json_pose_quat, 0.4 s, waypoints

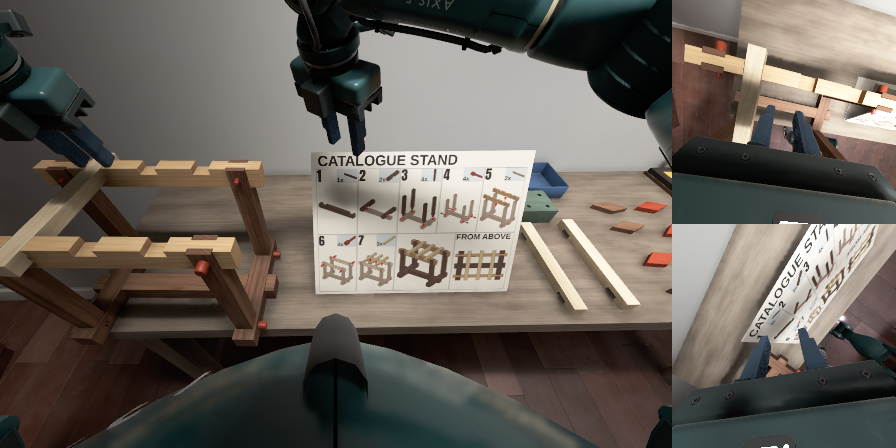R 492 -16 1124, 19 -16 -97, -67 -74 0, 40. L 445 350 1127, 26 -1 -97, 0 -100 1, 26. Base. Head 0 48. Camera 108 0 1357, 67 0 -74, 0 -100 0
{"right": {"position": [0.492, -0.016, 1.124], "rotation": [0.044, 0.926, -0.357, 0.117], "gripper": 0.040}, "left": {"position": [0.445, 0.350, 1.127], "rotation": [0.003, 0.991, -0.001, 0.132], "gripper": 0.026}, "base": [0.000, 0.000, 0.000], "head": [-0.001, 0.837]}

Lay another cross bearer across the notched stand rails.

{"right": {"position": [0.456, -0.161, 1.092], "rotation": [0.034, 0.952, -0.285, 0.101]}, "left": {"rotation": [0.002, 0.991, -0.001, 0.132], "gripper": 0.027}, "head": [-0.003, 0.835]}
